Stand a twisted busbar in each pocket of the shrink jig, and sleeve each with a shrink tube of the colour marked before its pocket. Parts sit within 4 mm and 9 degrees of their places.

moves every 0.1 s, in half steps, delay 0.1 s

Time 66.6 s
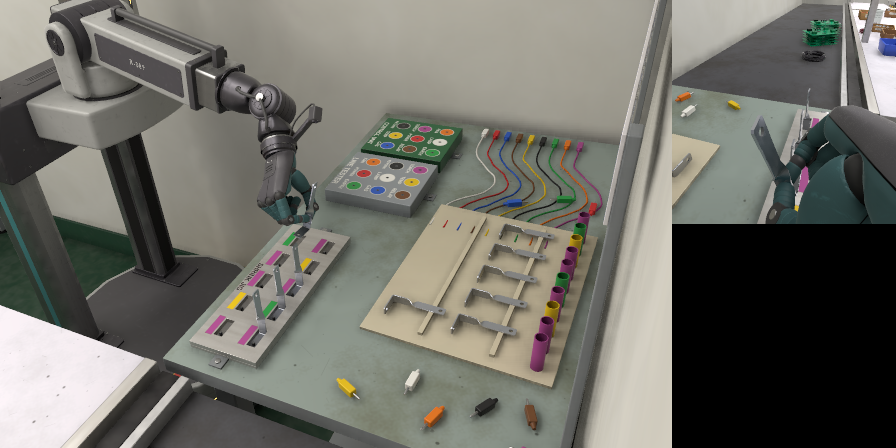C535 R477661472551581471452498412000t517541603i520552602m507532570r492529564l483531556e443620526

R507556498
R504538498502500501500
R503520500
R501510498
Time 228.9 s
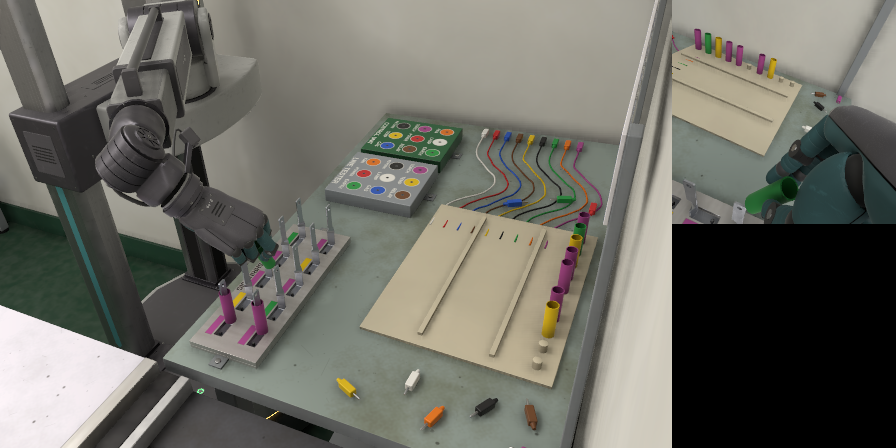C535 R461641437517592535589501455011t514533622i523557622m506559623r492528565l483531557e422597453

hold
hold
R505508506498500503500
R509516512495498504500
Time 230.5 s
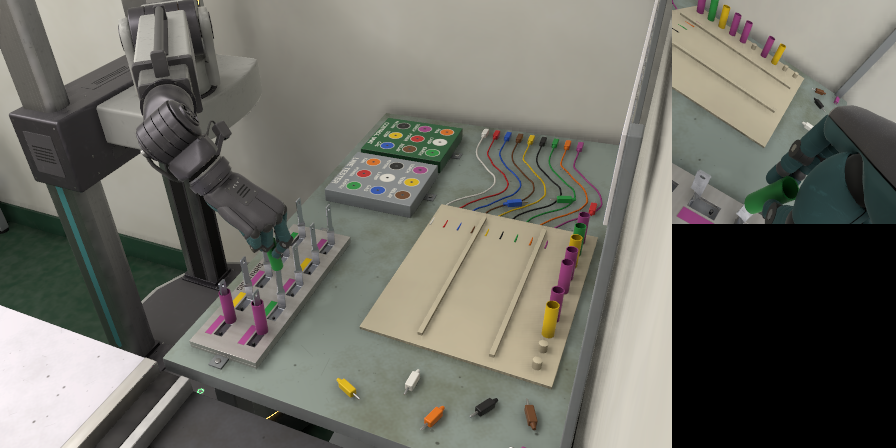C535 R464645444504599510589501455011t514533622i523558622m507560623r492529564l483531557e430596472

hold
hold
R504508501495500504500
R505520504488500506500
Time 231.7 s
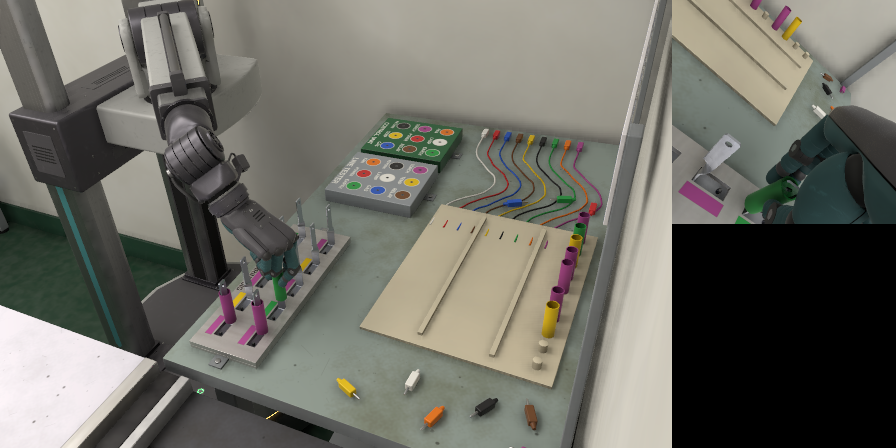C535 R465663445498600498589500455011t514533622i523557622m507560623r492529564l483531557e432610478

Rt503512496
hold
hold
R501502498t501506498i500498499m500497499r500500499l501500500
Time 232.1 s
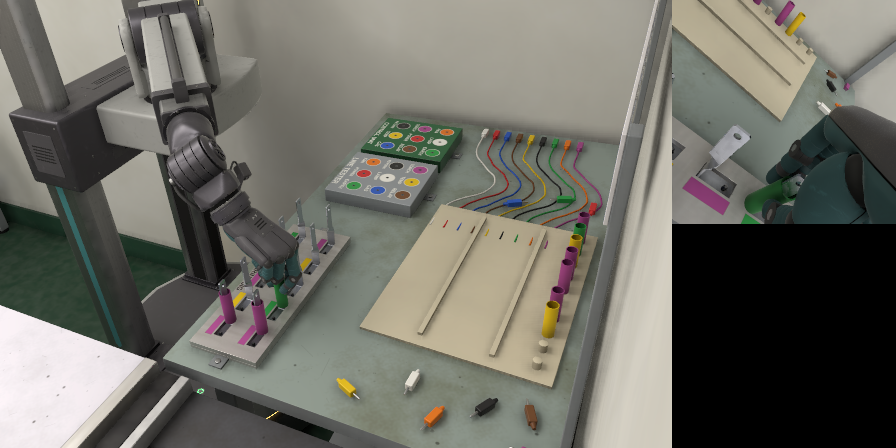C535 R465664445498600498589500455011t514533622i523558622m507560623r492529564l483531557e432611478

Rt499500500i500499500m500501500r500500501l500500501
Ri499500500r499500500l500500501
R503498500t500499500i499500500m500501500r500500499l500500501
R503492500i500501500r500500499l501500500
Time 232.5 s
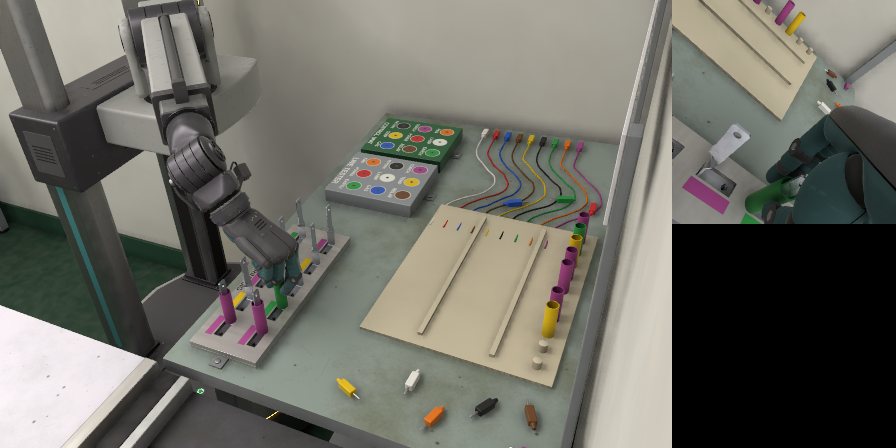C535 R465665444498600498589500455014t513531622i523559622m507562623r492529565l483531557e432611478

R502484501t501499499i500501500m500501499
R502464501t500496500i500505501m500505500r500500501l500500501
R506446499t501492500i500510501m500508500r500500503l500500502
R525440494i500510500m500508500r499501509l500500508
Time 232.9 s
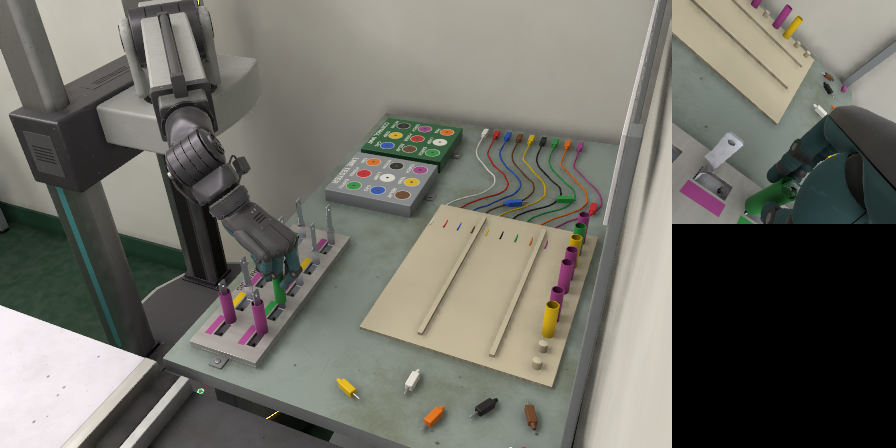C535 R465659445499600498589500455020t514528622i523562623m507565623r492529565l483531557e432605479

R546448489t501497500l500499508
R570466483r499501506l499501508
R590486480r500502504
R602496477501500498500r500501503l500502505
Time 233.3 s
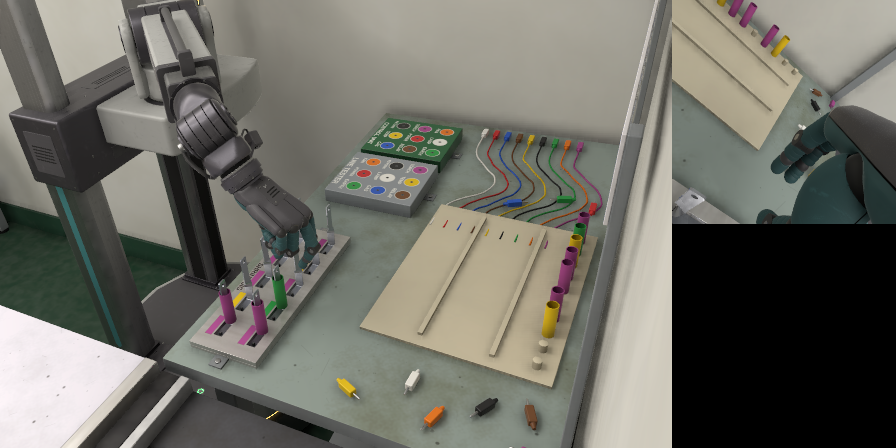C535 R477649442498600498589501455032t515524622i523571623m507571623r491530575l482531566e444599474

R605498477r500501502
R605498477
R604500478r500500501l500500502
R604500478501502498500
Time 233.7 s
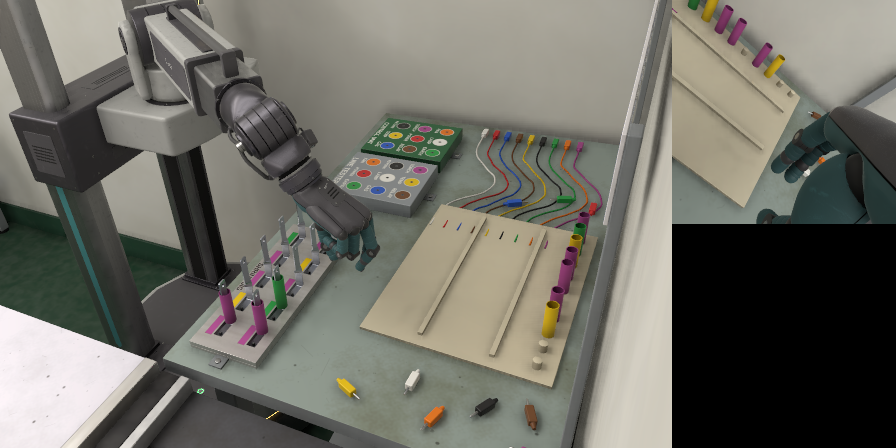C535 R499649437498600499589501455032t515524622i523571623m507572623r491531578l482532569e464598468

R602500477
R604500476
R605500477500500497500r500500499
R604500478
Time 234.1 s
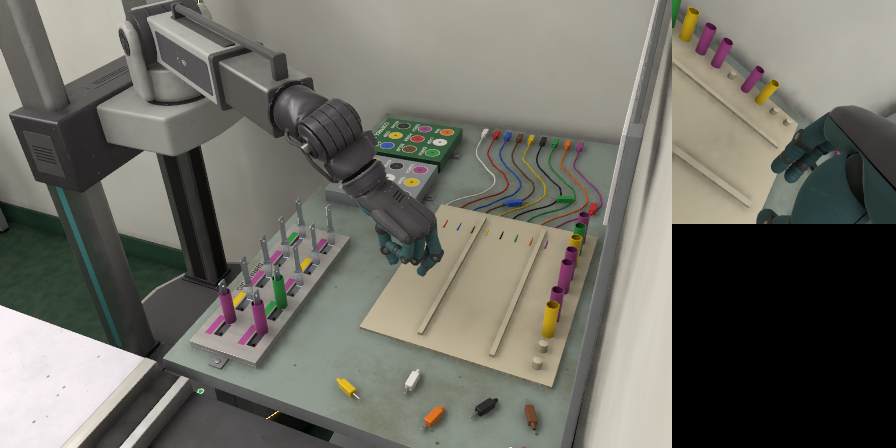C535 R522649432498600500589501455032t515524622i523571623m507572623r491531579l482532570e484598461

R602504477
R602508477
R602512477
R600514478
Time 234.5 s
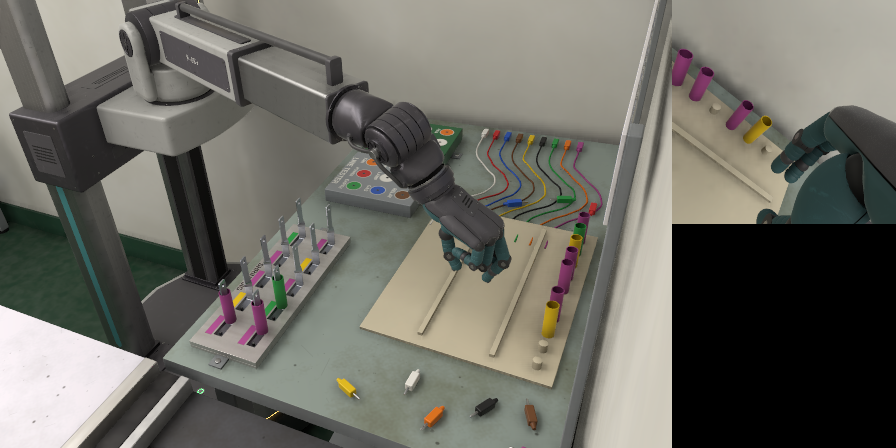C535 R545650428499600500589501455032t515524622i523571623m507572623r491531578l482532570e505599455

R593514480
R579514482501500498500
R562512484
R542506491
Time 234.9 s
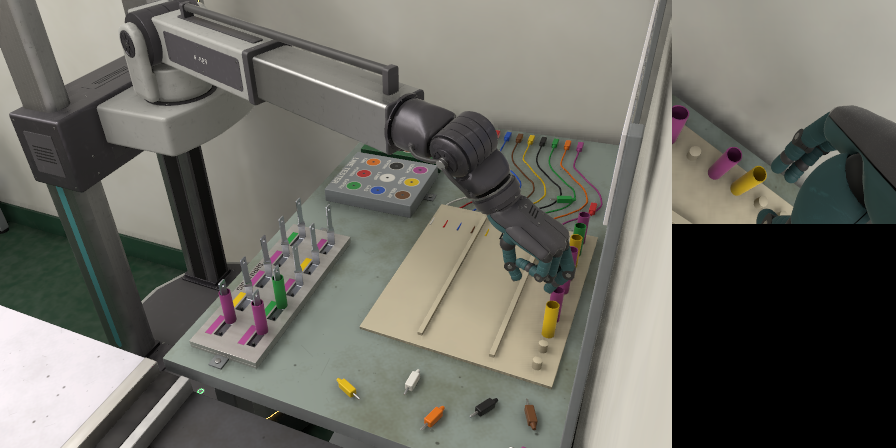C535 R565653423499600501589501455032t515524622i523571623m507572623r491531578l482532570e521602450

R524502495
R510502497
hold
R500500500
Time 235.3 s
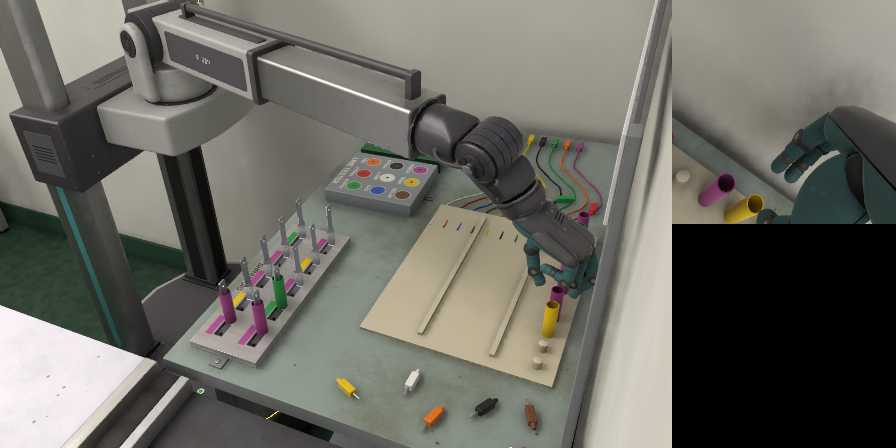C535 R568653423499600500589501455032t515524622i523571623m507572623r491531578l482532570e524602449

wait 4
R498500499
hold
hold
hold
R501518498
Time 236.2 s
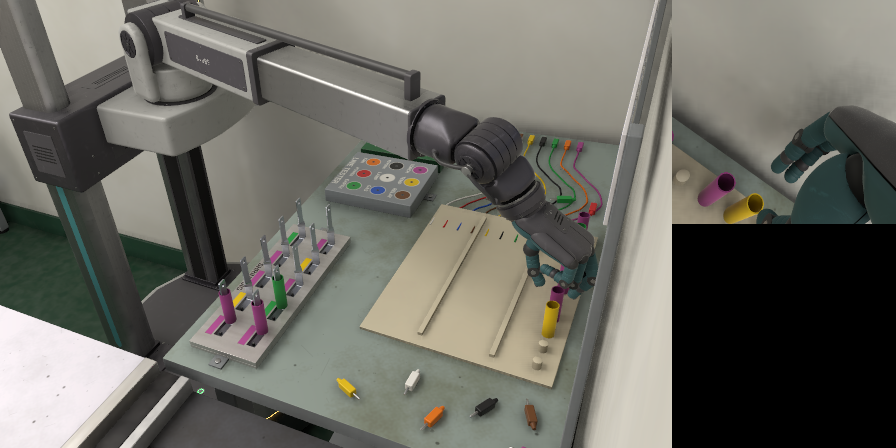C535 R568653423499600500589501455032t515524622i523571623m507572623r491531578l482532570e524602449

R501540498
R501550498
R498550499498502499500
R498540499
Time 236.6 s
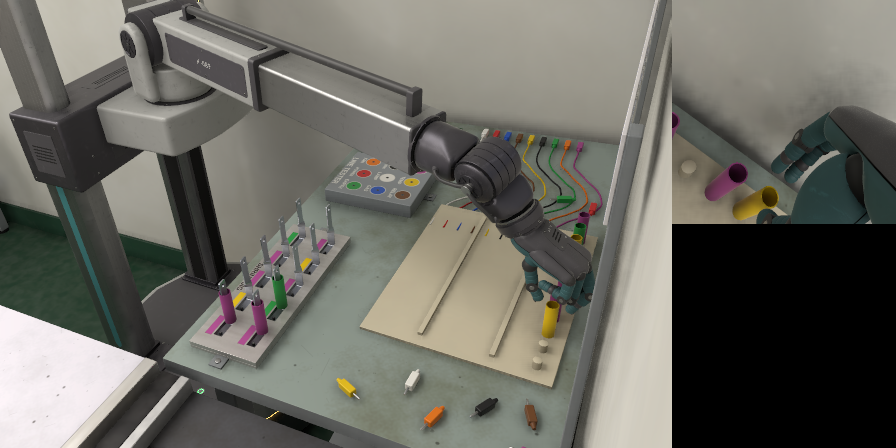C535 R568663422500600500589500454032t515524622i523571623m507572623r491531578l482532570e524611449

R500528500
R500514500
R500504500
hold
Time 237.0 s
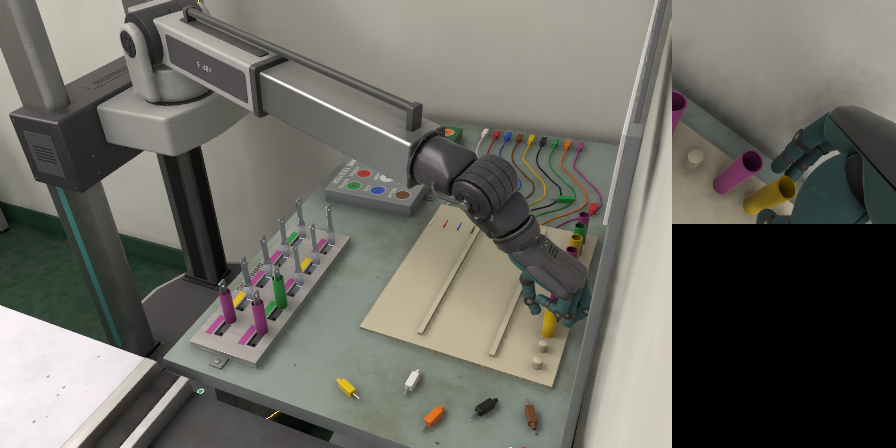C535 R568667422500600500589500454032t515524622i523571623m507572623r491531578l482532570e524614449

hold
Rt500502500i500501500m500499500
Rt500505500i500498500m500495500
Rt500505500
Rt500505500m500495500
Rt500504500i500498500m500495500
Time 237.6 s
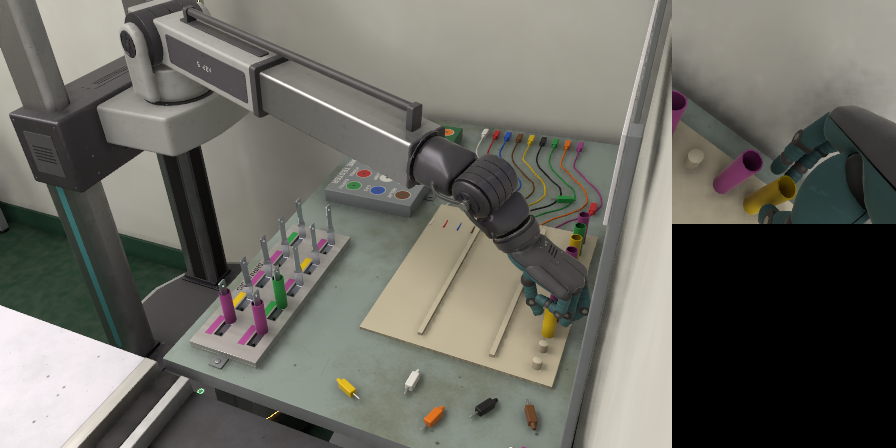C535 R568667422500600500589500454023t515530622i523569623m507566623r491531578l482532570e524614449

Rt500504500i500498500m500495500
Rt500504500i500498500m500495500
Rt500504500i500498500m500495500
Rt500499500i500498500m500495500
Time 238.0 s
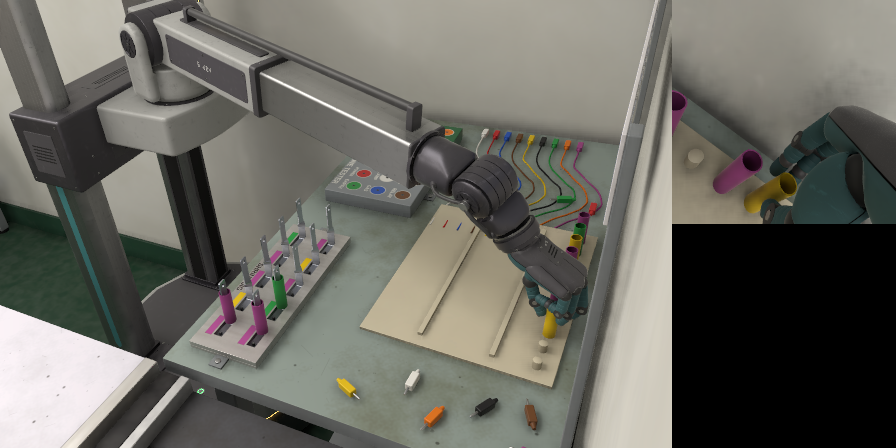C535 R568667422500600500589500454016t515533622i523566623m507561623r491531578l482532570e524614449

Rt500499500i500497501m499500500
hold
Ri500496500
Ri500494499m500501500
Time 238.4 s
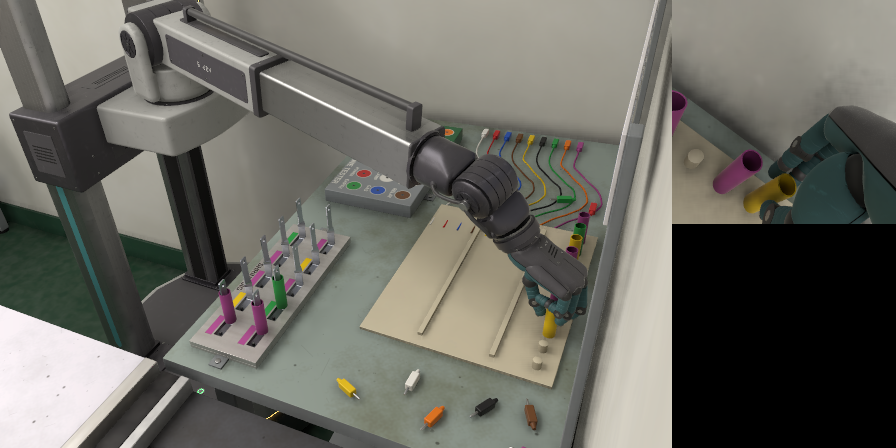C535 R568667422500600500589500454016t515531622i523563623m506561623r491531578l482532570e524614449

hold
Rt500503499i500499500m500499499
Rt501509498i500499500m500496499r500500498l501500499
Rt501513496i499497499m500494498r500499496l501499497
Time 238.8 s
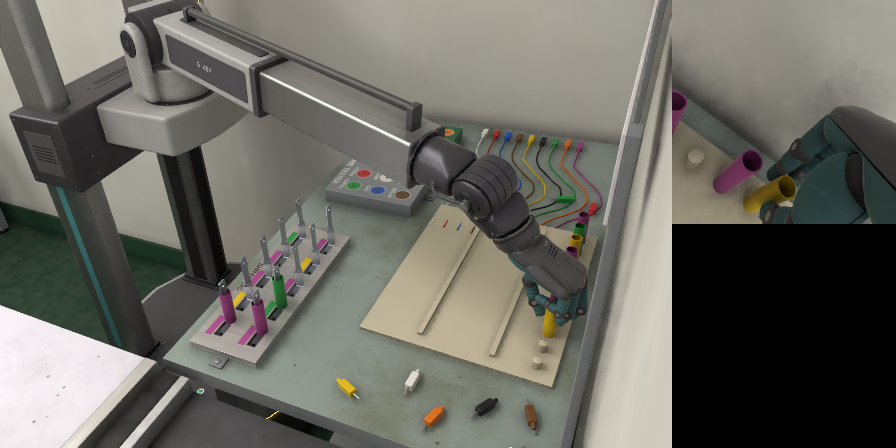C535 R568667422500600500589500454012t515533622i524562623m506559623r491531578l482532570e524614449

Rt501513496i499494499m500494498r500499496l502499496
R500496500t501509496m500496498r500499496l502499496
R500484500t501507498r500499496l502500496
R499468502m500497499r500499496l501499496
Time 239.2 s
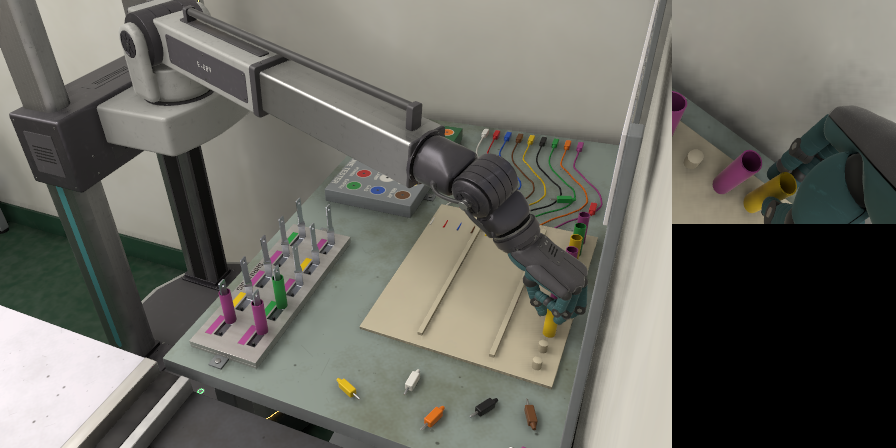C535 R568666422500600500589500454011t515534622i524561623m506558622r492530574l483531565e524613449

R491450506i499495499r500499496l501499496
R477436510t501509497i499496499r500499496
R459428514503500500500r500499496l501500498
R443430519r500499496
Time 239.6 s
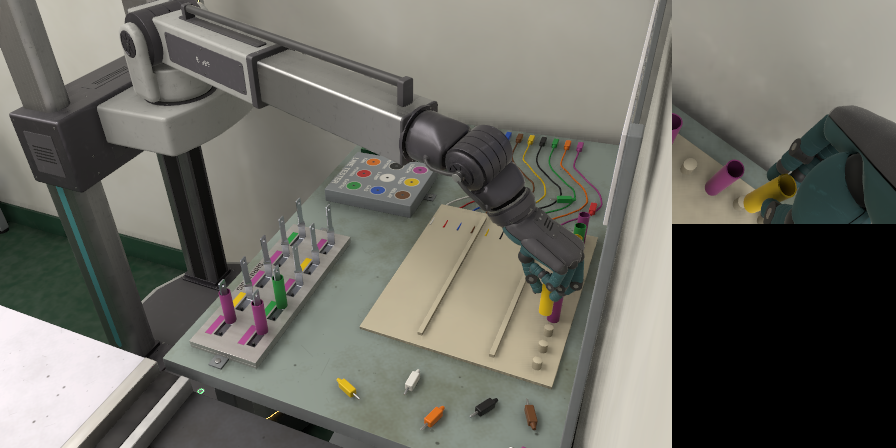C535 R563653425500600500589500454011t515533622i524561623m506558622r492529570l484530560e519602452

R424444518504498498500t501510497i499495499r500499496l500501499
R409462514508498496500t501511496m500496498r500500496l500501499
R398476508511500496500t502512496i499494499l500501499
R394482508510500497500r500500497l500501499
